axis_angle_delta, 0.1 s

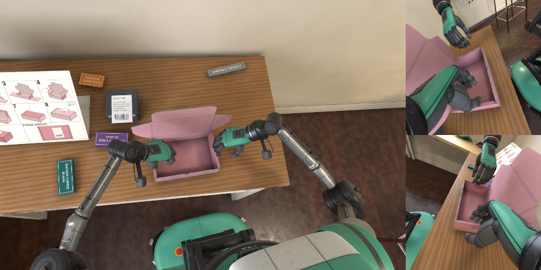R 411 -74 125, -24 9 -97, 31 95 2, 36, tips 15 21 124, 21 72 125, 4 72 125, -13 73 121, -28 75 109. L 422 160 121, -12 -1 -99, -18 98 1, 30, tips 15 -26 124, 21 -70 125, 4 -71 125, -12 -71 121, -28 -73 109. Base. Camera 203 191 1105, 28 -19 -94, -23 -97 13

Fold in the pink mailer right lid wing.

right position: 0.5 -1.5 0.6; rotation: -0.06 0.17 -0.98 8.7; gripper: 2.8; thumb: 0.0 0.4 -0.1; index: 0.0 -0.2 0.0; middle: 0.0 -0.1 -0.1; ring: 0.0 0.0 0.0; little: 0.0 -0.2 0.0
left position: 0.3 -2.2 -1.0; rotation: 0.21 -0.37 0.90 5.2; gripper: 3.0; thumb: 0.0 0.2 0.0; index: 0.0 -0.2 0.0; middle: 0.0 -0.2 0.0; ring: 0.0 -0.3 0.0; little: 0.0 -0.2 0.0
base: 0.0 0.0 0.0
